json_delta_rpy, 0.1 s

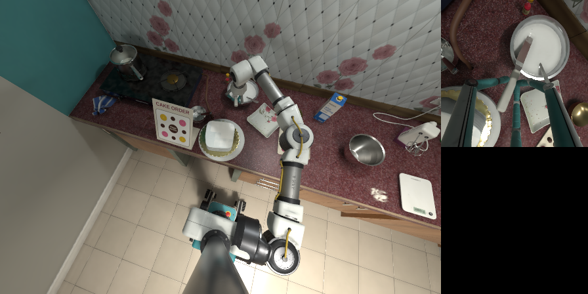R 729 117 155, 26 4 -96, 24 -97 2, 11, tips 0 -19 199, 4 8 199, -2 8 198. Base. Camera 115 16 961, 34 12 -93, 32 -95 0

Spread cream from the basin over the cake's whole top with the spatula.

{"arm": {"position": {"x": -17.3, "y": -5.0, "z": 10.9}, "rotation": {"roll": 0.3, "pitch": -0.8, "yaw": 1.9}, "grip": 0.42}}
